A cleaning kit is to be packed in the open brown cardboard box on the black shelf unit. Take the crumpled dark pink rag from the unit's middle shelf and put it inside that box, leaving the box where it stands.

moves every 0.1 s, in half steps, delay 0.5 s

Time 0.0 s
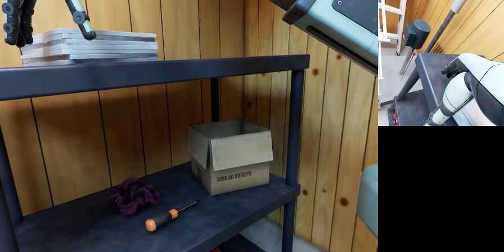C514 R451489347500600500401500515096t515488623i521606624m504606625r487607622e499452342

hold
R508502491500498500500
R521504474499494503500
R545508462497490505500
R567512461496488506500
R587516476492488507500
R602520496490490508500
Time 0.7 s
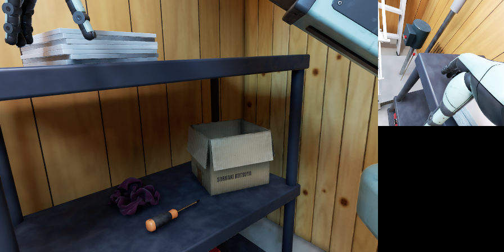C514 R451489346500600500401500515096t515488623i521606624m504606625r487607622e499452341

R604522516490492508500
R599520527490494508500
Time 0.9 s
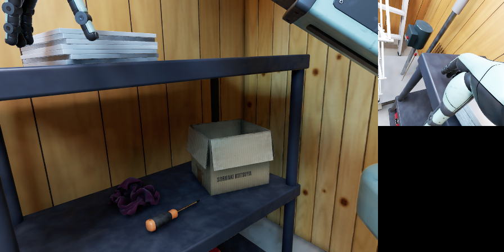C514 R454489343499600500401499513096t515488623i521606624m504606625r487607622e502453339

R583518528491496505500
R568514526493496504500
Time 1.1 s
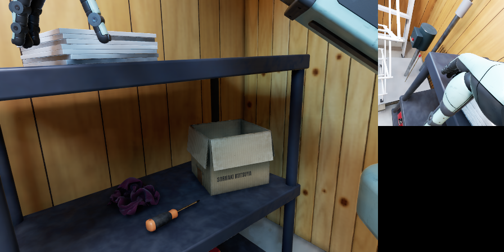C514 R461491340497600498400497509096t515488623i521606624m504606625r487607622e510455338

R545510517
R524504509
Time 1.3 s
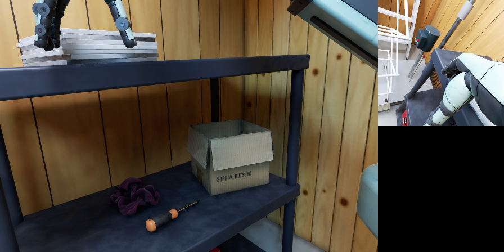C514 R471493341494600494400494506096t515488623i521606624m504606625r487607622e520459340

hold
R499500503
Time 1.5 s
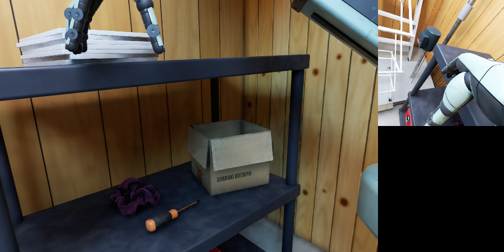C514 R479494343492599491400492505096t515488623i521606624m504606625r487607622e529462343

hold
hold
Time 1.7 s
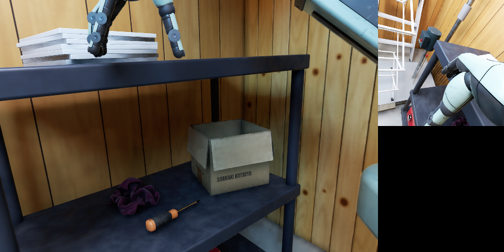C514 R484495345490599490401491504096t515488623i521606624m504606625r487607622e534464345

hold
hold
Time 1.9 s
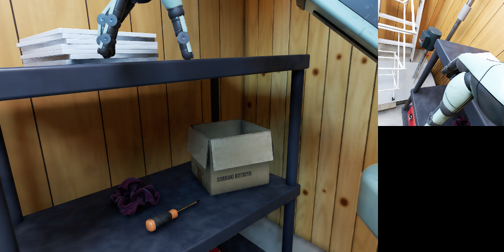C514 R485495345490599490401491504096t515488623i521606624m504606625r487607622e535464345

hold
R498498501
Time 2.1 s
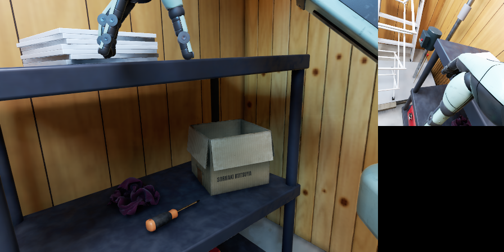C514 R485496345491599490400491504096t515488623i521606624m504606625r487607622e534464345

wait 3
R499500503
R499506503e500506500
R498518501e501518502
R500532500e501534502
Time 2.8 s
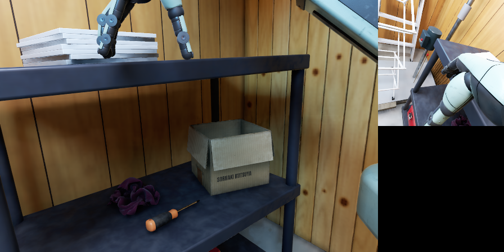C514 R484495345491599490400491504096t515488623i521606624m504606625r487607622e534464345

R500544500e500546500
R500556500e503556501
R498564501e500564500
R498564501e500564500
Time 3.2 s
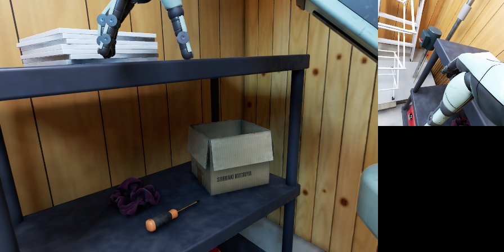C514 R484496345491599490400491504096t515488623i521606624m504606625r487607622e534465346

R498562501e500562500
R498556501e500556500
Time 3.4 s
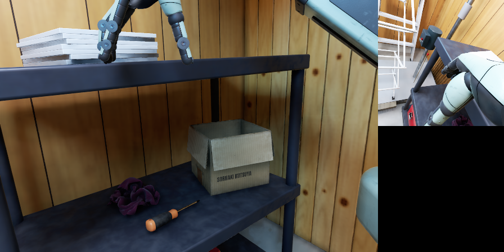C514 R484499345491599490400491504096t515488623i521606624m504606625r487607622e534469346

R498550501e500552500
R498548501e501550502
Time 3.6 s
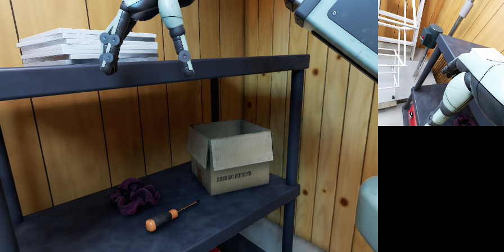C514 R485504345491599490400491504096t515488623i521606624m504606625r487607622e534474345

R500552500e501554502
R500554500e501556502
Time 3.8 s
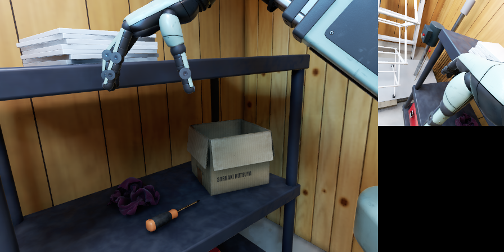C514 R484510345491599490400491504096t515488623i521606624m504606625r487607622e534480345

R501556502e503556501
R499556503e501556502
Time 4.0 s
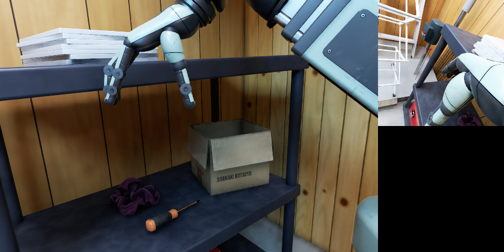C514 R484515345491599490400491504096t515488623i521606624m504606625r487607622e534485345

R498554501e500554500
R498552501e500554500
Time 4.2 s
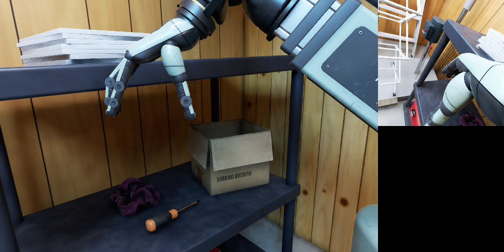C514 R484520345491599490400491504096t515488623i521606624m504606625r487607622e534489345

R498552501e500554500
R500550500e500552500
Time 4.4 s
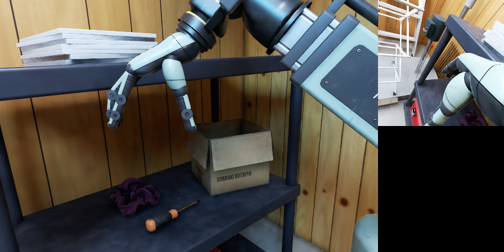C514 R484525345491599490400491504096t515488623i521606624m504606625r487607622e534494345

R500542500e500546500
R500530500
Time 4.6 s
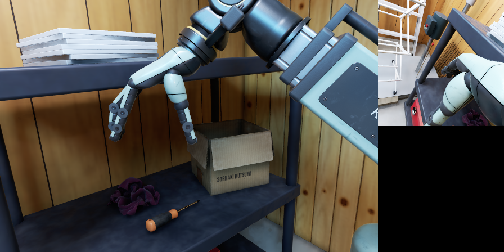C514 R484530345491599490400491504096t515488623i521606624m504606625r487607622e534499345

hold
hold
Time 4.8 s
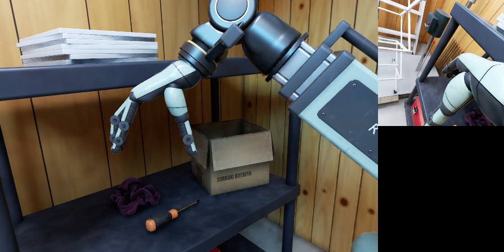C514 R484534345491599490400491504096t515488623i521606624m504606625r487607622e534504345

hold
hold
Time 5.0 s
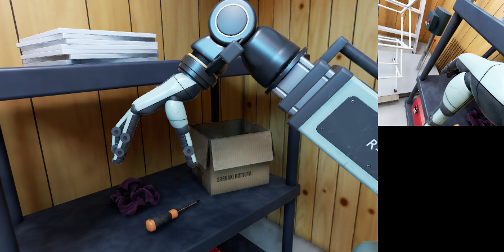C514 R484539345491599490400491504096t515488623i521606624m504606625r487607622e534508345

hold
R488518514500498500500
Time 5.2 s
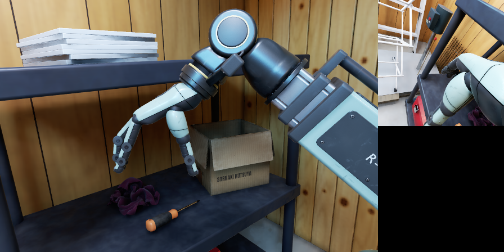C514 R484541345491599490400491504096t515488623i521606624m504606625r487607622e534510345

R476536531504496501500
R466558549507492502500
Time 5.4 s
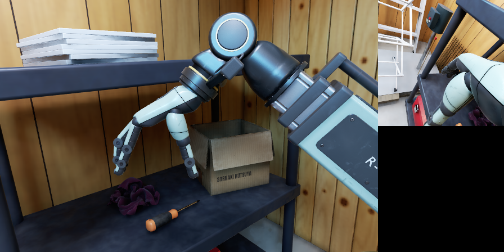C514 R484542345491599490400491504096t515488623i521606624m504606625r487607622e534510345

R460572559510490505500
R458586566513490506500
R461594574514490510500
